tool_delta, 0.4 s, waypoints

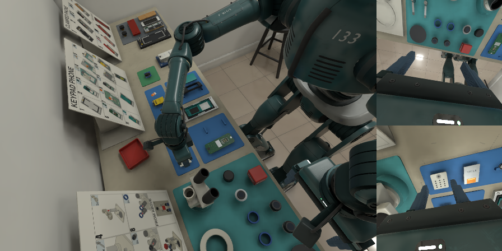R -114 622 263, 0 100 0, -40 0 92, 53. L 176 435 61, 0 100 0, -38 0 93, 110. Base. Camera 665, -13 84 53, 99 15 0

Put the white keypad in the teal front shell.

R503502523500500501500 L500500500 B500500500
